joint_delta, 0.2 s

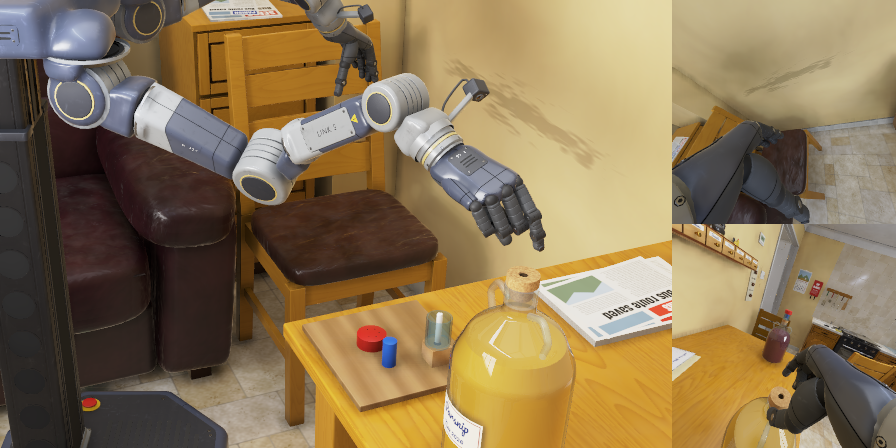R joints 17 75 29 55 -34 -61 23, 682 -578 359, 46 -14 -87, 41 -84 36, 33, tips 15 14 124, 15 80 125, 7 43 74, -10 40 66, -21 39 59. L joints 43 96 -82 100 62 -103 103, 520 235 271, 3 -5 -100, -63 -77 2, 96, tips 15 12 123, 21 -106 124, 4 -106 125, -13 -107 122, -28 -104 102. Torso joints 549. Base. Camera 398 -1660 950, 4 88 -47, 100 -3 2

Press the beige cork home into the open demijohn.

R489493522517494502571500t500500500i500500500m500500500r500500500l501500500 B500500500
